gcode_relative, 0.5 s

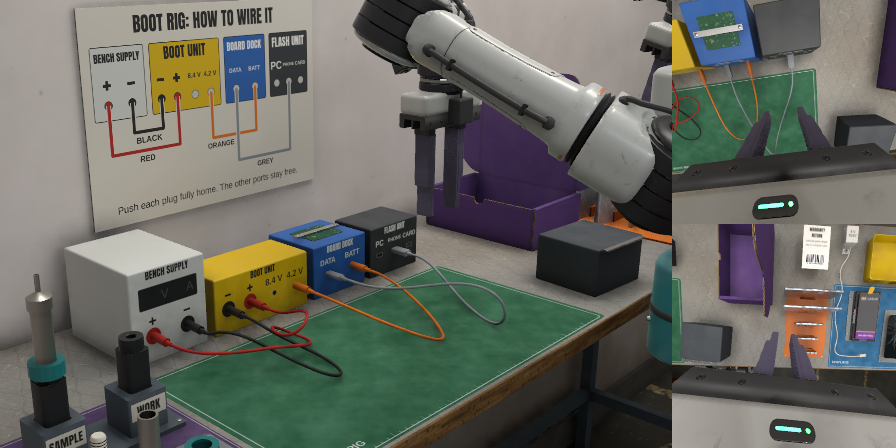R 426 -360 218, 25 0 -97, 0 -100 0, 22. L 481 99 141, 0 0 -100, 11 -99 0, 50. Base. Camera -362 991 485, 74 -61 -29, -64 -77 -1

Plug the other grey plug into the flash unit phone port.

M2
